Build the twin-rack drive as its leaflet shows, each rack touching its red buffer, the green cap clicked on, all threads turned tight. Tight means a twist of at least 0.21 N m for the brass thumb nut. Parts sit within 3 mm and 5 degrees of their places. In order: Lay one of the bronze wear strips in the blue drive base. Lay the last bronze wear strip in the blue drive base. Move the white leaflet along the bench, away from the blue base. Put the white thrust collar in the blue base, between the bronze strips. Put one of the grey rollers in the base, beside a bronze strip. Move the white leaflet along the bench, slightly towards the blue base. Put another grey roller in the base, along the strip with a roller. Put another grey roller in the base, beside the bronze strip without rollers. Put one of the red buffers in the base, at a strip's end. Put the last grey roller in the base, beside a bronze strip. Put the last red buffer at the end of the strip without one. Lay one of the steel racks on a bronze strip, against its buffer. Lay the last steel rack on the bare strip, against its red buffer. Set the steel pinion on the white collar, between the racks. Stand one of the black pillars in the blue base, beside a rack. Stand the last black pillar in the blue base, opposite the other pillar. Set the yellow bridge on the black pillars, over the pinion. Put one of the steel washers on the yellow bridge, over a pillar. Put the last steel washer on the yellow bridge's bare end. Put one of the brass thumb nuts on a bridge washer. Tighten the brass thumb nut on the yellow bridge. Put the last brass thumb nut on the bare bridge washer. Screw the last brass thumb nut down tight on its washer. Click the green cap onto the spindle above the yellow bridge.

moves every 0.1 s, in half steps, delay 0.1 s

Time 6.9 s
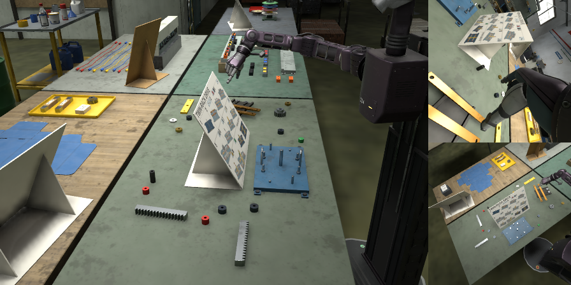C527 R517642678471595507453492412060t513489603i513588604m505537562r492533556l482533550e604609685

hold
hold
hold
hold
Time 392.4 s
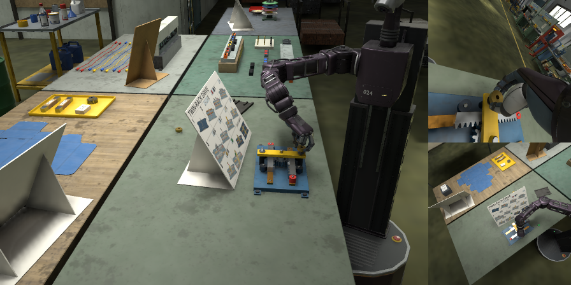C527 R569661549501600502579501439021t512521604i519554605m505555605r491536547l482535543e554620626

R504504501498502499500
R503502500498506499500
R503500500500512500500
R503500500500524500500
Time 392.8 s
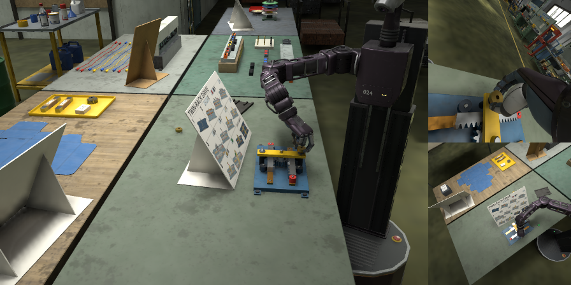C527 R569661549502600502576499436021t512521604i520554605m505555605r491536547l482535543e554621627

R503500500500536500500
R503500500500542500500
R503500500500544500500t505527490
R503500500500546500500e492482527
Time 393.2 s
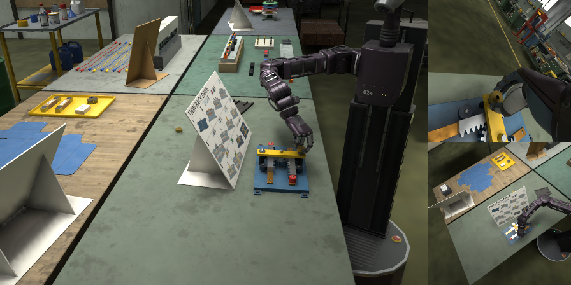C527 R569662549502600501557500418021t511521604i520554605m505555605r491536547l482535543e552620632

R503500500500544500500
R503500500500544500500
R503500500500540500500
R503500500500532500500
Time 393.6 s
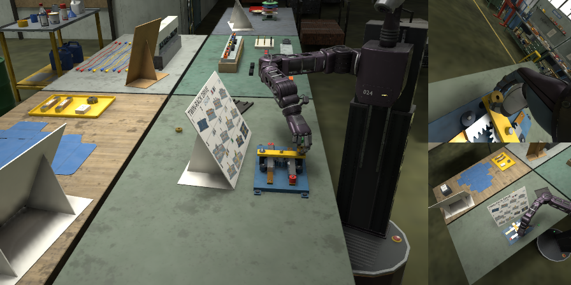C527 R569662549503600500530500405021t511521604i520554605m505555605r491536547l482535543e551617636

R503500500500522500500t503521494i499490497m500491497
Rt501507499i500496499m500497499
Rt500499500i500501500m500501500
Rt501497500i499503500m500503500
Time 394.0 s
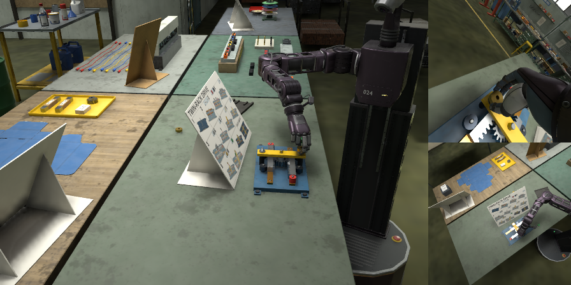C527 R569662549503600500521500402023t511519605i520555605m505556605r491536547l482535543e551616637

Rt501496500i499505500m500505500
R503500500t501492500i500512500m500510500r500500501l500500502
Rt501494500i500509500m500507500r500498505l500499503
Rt501497500r500499504l501498505
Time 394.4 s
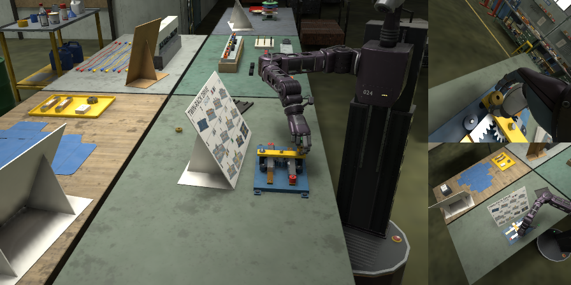C527 R569662549503600500521500402040t512512605i520565606m505565605r491535549l482534545e551616637

Rr501498504l500499503
Rt500501500r500499503l500500502
Rl500500501
R503500492500500503500r500500502l501499502
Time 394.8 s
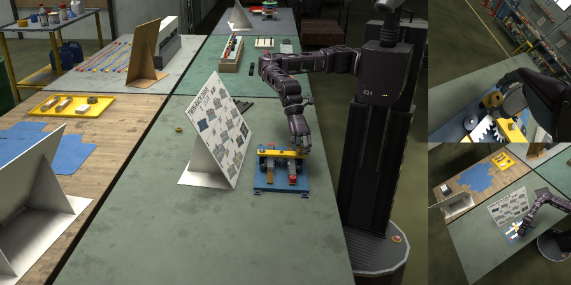C527 R569662549503600500521500402041t513513604i519566605m505565605r491533554l482533548e551616637

R508500483499502507500
R518500481
R528498487r500500501
R529498482t501504500
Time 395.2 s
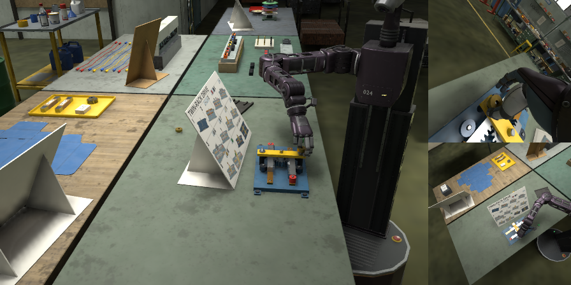C527 R571662546500600500520500402045t511508605i519566605m505565605r492533555l482532550e552616633

R522500472t502506500
R507500465t501508500
R493500467t499510499
R479500475t497510499
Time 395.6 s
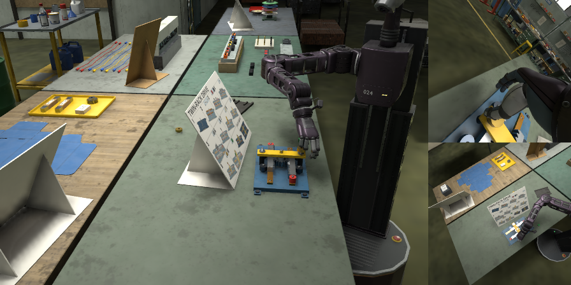C527 R574662541500600500520500402042t518511605i519566605m505565605r492533556l482532550e553616628

R467500487t494508499
R465500503t492503500
R468502518t492498500
R481502531t494494501
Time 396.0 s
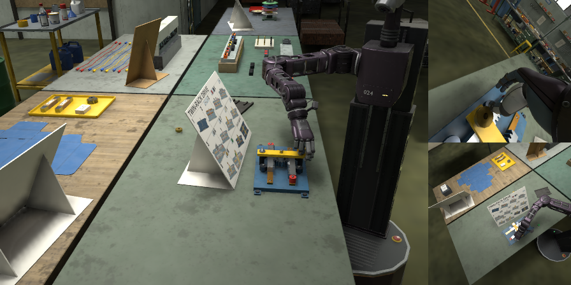C527 R568662539500600500520500402031t514523603i519566605m505565605r492533556l482532550e554617627

R496502535t496491501
R514500534t499489501
R526500528t502489501e493492522
R534498514t505491501
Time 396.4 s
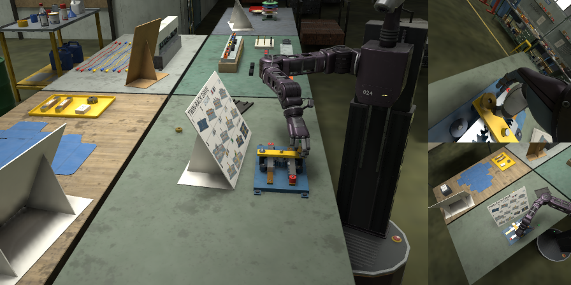C527 R568662546500600500520500402040t505513604i519566605m505565605r492533556l482532550e552616634

R537498498t508495501
R534500483t508499501
R521500473t506503500
R506500469t503505500
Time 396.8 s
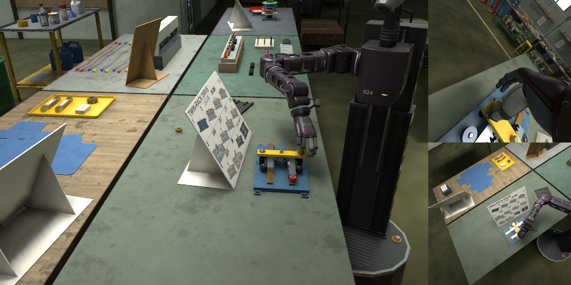C527 R574662544500600500520500402048t515505605i519566605m505565605r492533556l482532550e552616631

R492498468t500507500
R479500475t498509500
R470500486t495510500
R465500503t491508499
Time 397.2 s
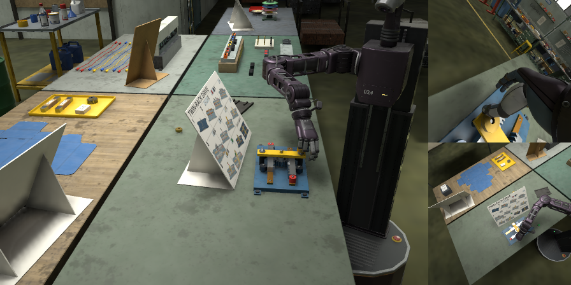C527 R572662539500600500520500402038t522515604i519566605m505565605r492533556l482532550e554616627

R465502518t489502499
R476502530t489496500
R493502538t491490501
R512502537t495487502
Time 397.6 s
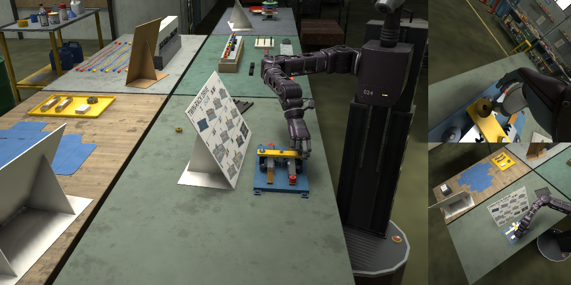C527 R566662543500600500520500402030t508523603i519566605m505565605r492533556l482532550e552617631

R523500529t500486502
R522500517t504489501
Rt507494501
Rt505500500
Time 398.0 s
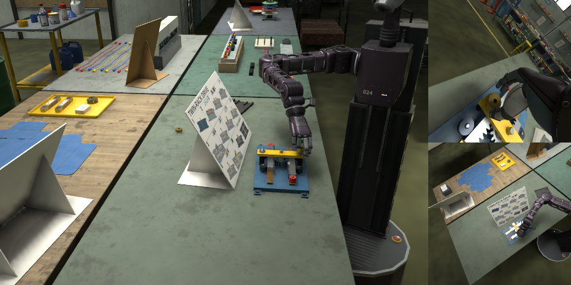C527 R569662547500600500520500402045t509508604i519566605m505565605r492533556l482532550e551617635

Rt503503500
Rt502504500
R510498497t502504500
R522498495t501505500
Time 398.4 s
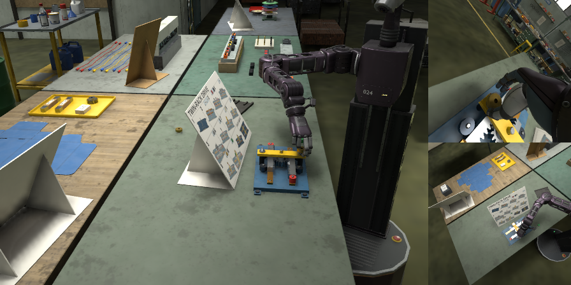C527 R569662547500600500520500402043t512510604i519566605m505565605r492533556l482532550e551617634

R531498486e502492484
R529498477t503507500
R518498468t503509500
R500500464t501510500
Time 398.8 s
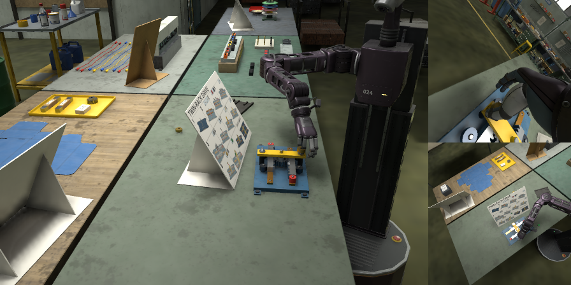C527 R574662544500600500520500402045t514508605i519566605m505565605r492533556l482532550e552616632

R485500470t498510499
R472500481t496507499
R467502497t494503499
R466502511t494499500
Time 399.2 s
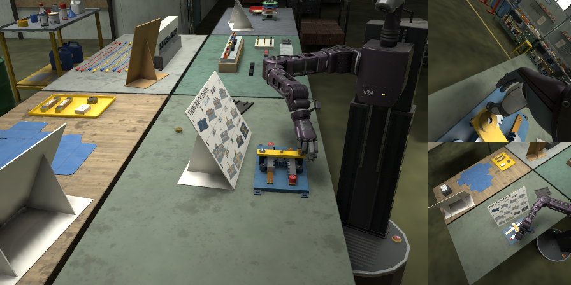C527 R570662539500600500520500402032t516521604i519566605m505565605r492533556l482532550e554616627

R476502524t494496500
R487500533t495492501
R503500535t497489501
R520500533t500487502
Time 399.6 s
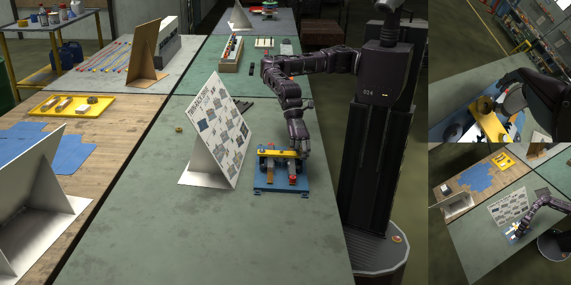C527 R566662544500600500520500402032t508521603i519566605m505565605r492533556l482532550e552617632

R531500522t503488502
R538500507t507491501
R536500490t508496501
R526500477t506500500
